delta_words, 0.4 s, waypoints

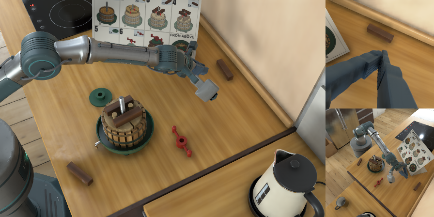R 158 1065 934, 58 70 42, 58 1 -81, 0. Base. Camera 1166, 1 81 58, 100 -1 0

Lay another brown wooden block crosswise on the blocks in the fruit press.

R right 84 down 29 away 58 tipaway 10 tipright 14 B500500500
